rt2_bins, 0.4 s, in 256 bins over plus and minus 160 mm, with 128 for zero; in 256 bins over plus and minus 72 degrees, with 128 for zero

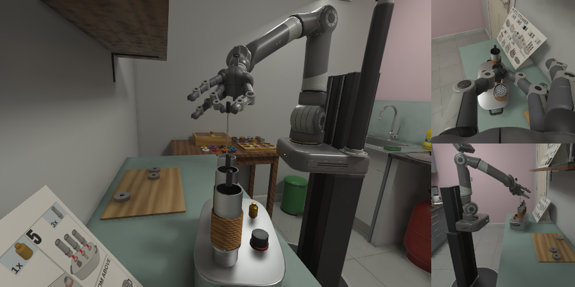R 425 351 388, 16 82 -54, 98 -19 0, 6, tips 0 -16 175, 30 95 176, 0 13 177, -30 95 176. Base. Camera 446 896 419, 2 -97 -24, -100 -3 4

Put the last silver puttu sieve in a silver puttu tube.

0 127 128 90 128 128 128 255 128 128 128 128 128 128 128 128 128 128 128 128 128 128 128
